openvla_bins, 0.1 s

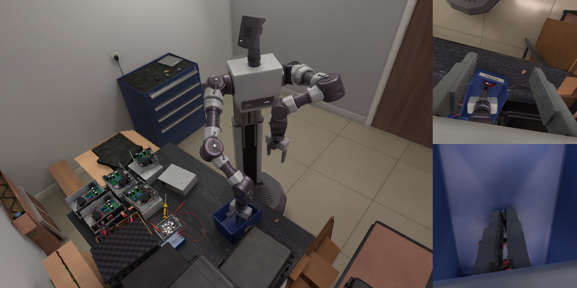R 115 425 1503, -7 80 60, -82 -39 42, 7. L 307 68 1444, 9 72 69, 73 42 -54, 75. Camera 2102, -9 -72 -68

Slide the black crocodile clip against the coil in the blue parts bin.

129 127 129 129 137 135 0 128 128 128 128 128 128 183
